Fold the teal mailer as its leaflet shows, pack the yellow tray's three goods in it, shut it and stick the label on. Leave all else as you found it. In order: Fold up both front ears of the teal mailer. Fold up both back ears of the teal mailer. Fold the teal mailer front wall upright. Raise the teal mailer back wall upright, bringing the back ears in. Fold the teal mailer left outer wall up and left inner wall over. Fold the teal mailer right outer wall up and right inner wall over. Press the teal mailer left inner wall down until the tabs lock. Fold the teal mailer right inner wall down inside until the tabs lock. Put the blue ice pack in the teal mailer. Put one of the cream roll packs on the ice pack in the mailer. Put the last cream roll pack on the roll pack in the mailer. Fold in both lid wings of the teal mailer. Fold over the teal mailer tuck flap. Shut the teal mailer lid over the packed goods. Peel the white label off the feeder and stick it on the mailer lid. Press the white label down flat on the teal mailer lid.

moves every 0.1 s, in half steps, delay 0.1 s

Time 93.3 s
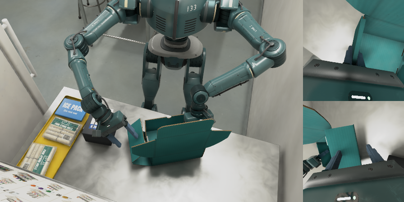C553 R476730367558576469419556485076e419681454 L547739373506591459402498482009e608658418

R547506509506500475511
R558496512506500470500
R565492512504500473500
R565494512503500482495
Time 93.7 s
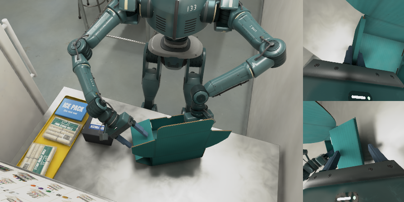C553 R488730369572564472432572487087e422687454 L547739373506591459402498482009e608658418

R559496510500500493487
R547502509499500509500
R534506507497500522494
R520510499495500528500
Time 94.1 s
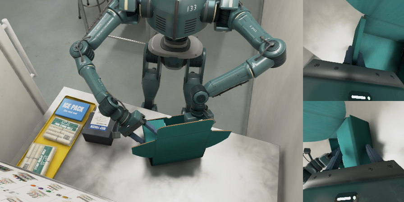C553 R498730371569567471428568487070e424685452 L547739373506591459402499482009e608658418

R509512494494500533496
R506512492494500535500
R506512492493500537496
R504514491493500537500
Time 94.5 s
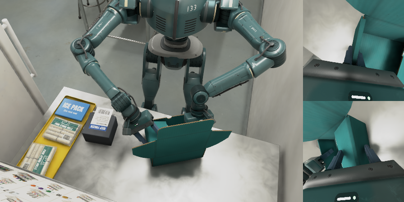C553 R499733370549581468413546484062e428677446 L547739373507591459402499481009e608658418

R504516491494500535496e534464473
R498518489494500535500 L496500502500502503500
R496518488492500536492
R493522493492500536500 L497498500
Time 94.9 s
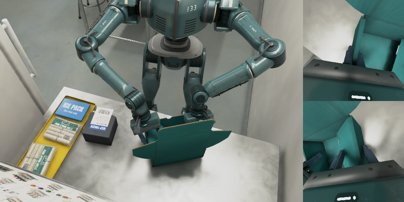C553 R499736367525590464404520482051e436670441 L547739373508591460402499480009e608658418

R493522495493500534492
R491522499495500531500
R491520499495500524491
R490516497497500515500
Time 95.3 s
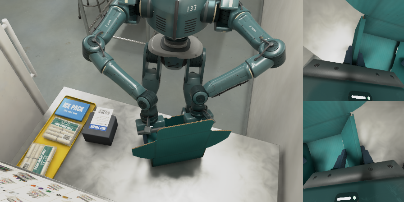C553 R497741367504591460402497482035e442668438 L547739373507591460402499481009e608658418

R491510499500500507490
R491506499
R496502499501500498490
R494498498500500493490
